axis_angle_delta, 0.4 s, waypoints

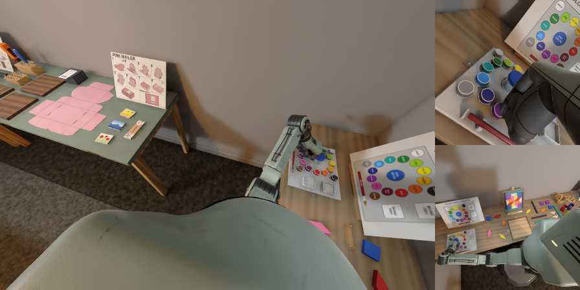R 708 -144 42, 0 1 -100, 25 -97 0, 0, tips 28 53 96, 23 58 149, 8 53 90, -13 48 80. Base. Camera 94 36 765, 49 29 -82, 51 -86 0

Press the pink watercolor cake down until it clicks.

position: -3.7 -1.8 -1.1; rotation: -0.50 0.78 -0.39 0.2; thumb: 0.0 0.0 0.0; index: 0.0 -0.1 0.0; middle: 0.0 0.0 0.0; ring: 0.0 0.0 0.0
base: 0.0 0.0 0.0
